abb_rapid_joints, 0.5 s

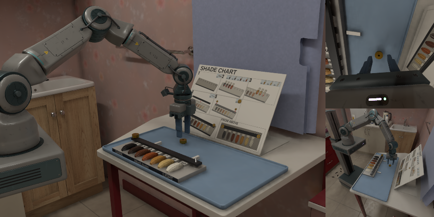R joints -24 61 -38 83 44 53 40, 656 9 53, -1 1 -100, 93 37 -1, 43. Torso joints 542. Base. Camera -50 -1037 510, 49 83 -27, 85 -52 -5
MoveAbsJ [-23.8,61.0,-38.5,82.5,44.2,52.9,40.4], vmax, fine, tool0;
g_MoveTo 43.4;
Set_torso [542.3];
Set_base [0.0,0.0,0.0];

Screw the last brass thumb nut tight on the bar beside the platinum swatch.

MoveAbsJ [-23.5,62.5,-37.6,83.1,45.2,50.5,40.4], vmax, fine, tool0;
Set_base [0.1,0.0,0.0];
